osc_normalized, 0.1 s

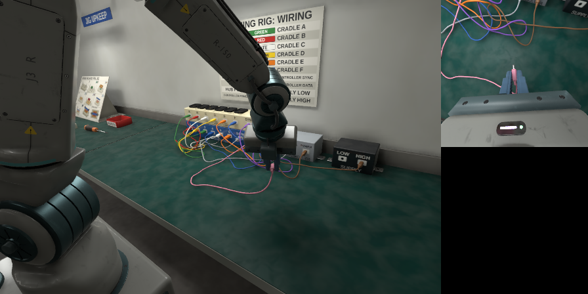R 487 -165 94, 39 16 -91, 37 -93 0, 10. Base. Camera 22 -413 382, 68 61 -40, 64 -77 -9

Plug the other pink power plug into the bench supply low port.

[0.123, -0.106, -0.008, 0.000, -0.005, -0.107, 1.00, 0.000, 0.000, 0.000]
